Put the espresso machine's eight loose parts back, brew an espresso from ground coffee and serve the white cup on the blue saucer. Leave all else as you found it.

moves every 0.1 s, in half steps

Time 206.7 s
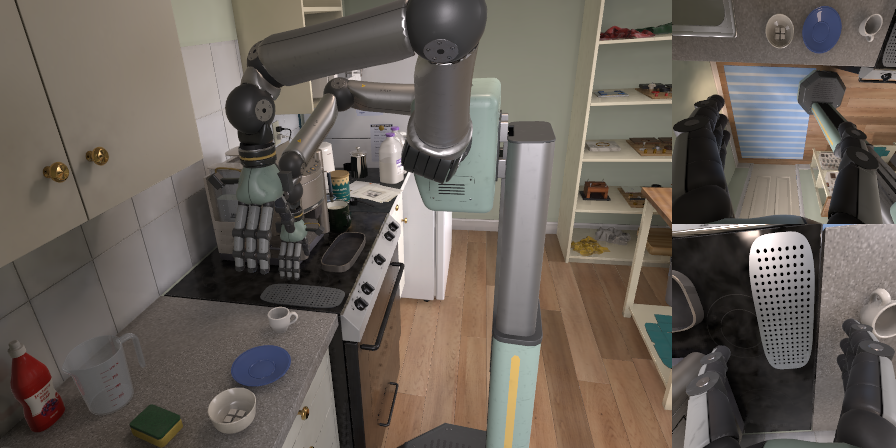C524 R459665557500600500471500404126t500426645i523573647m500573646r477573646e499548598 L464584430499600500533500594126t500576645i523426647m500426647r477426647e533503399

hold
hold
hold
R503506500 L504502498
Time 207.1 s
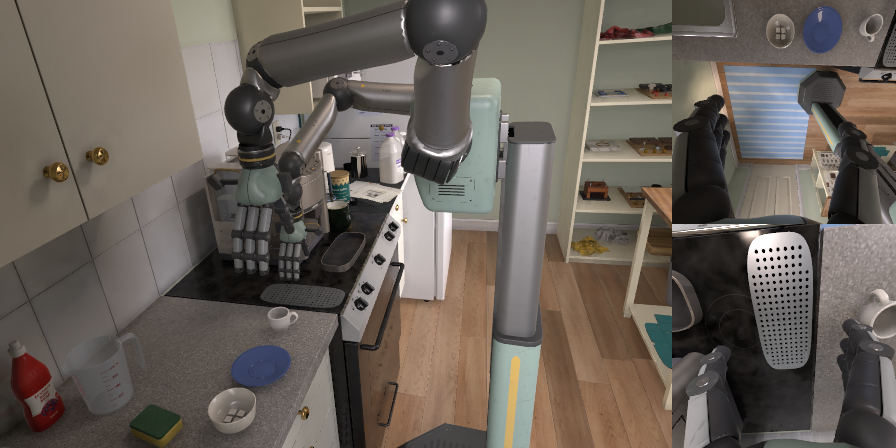C524 R459665557500600500471500404126t500426645i523573647m500573646r477573646e499548598 L464584430499600500533500594126t500576645i523426647m500426647r477426647e533503399

R503532497
R504558496
R504568496
R501564499
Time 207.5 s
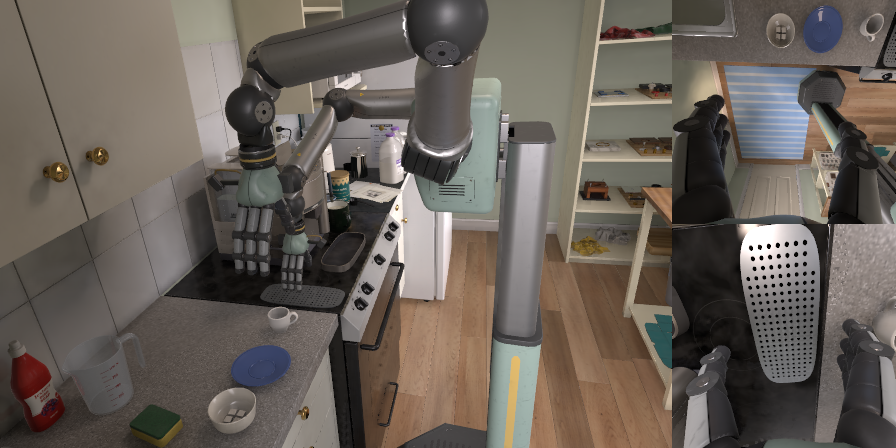C524 R459676556500600500471500404126t500426645i523573647m500573646r477573646e498556596 L464584430499600500533500594126t500576645i523426647m500426647r477426647e534503398

R501554499e504548522
R503544500e507542525 L501500499
R501538501
R501532499
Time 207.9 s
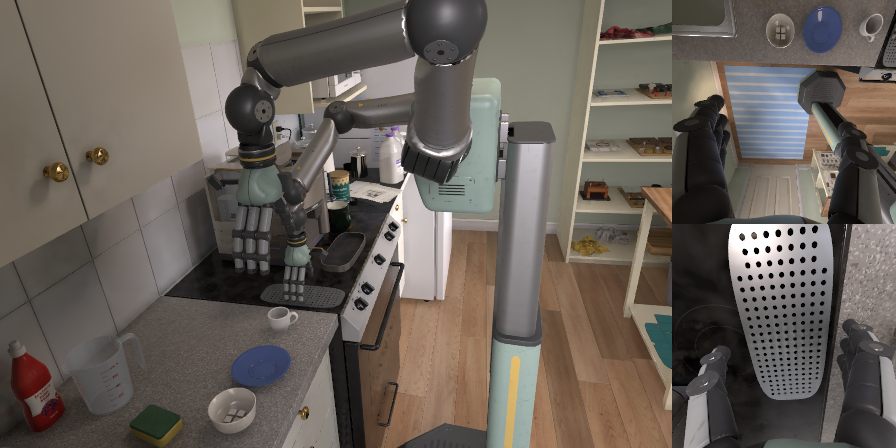C524 R459686557500600500471500404126t500426645i523573647m500573646r477573646e498565596 L464584430499600500533500594126t500576645i523426647m500426647r477426647e533503399

R501528496
R498524496e505522518
R500514497e507512522
Re507504525
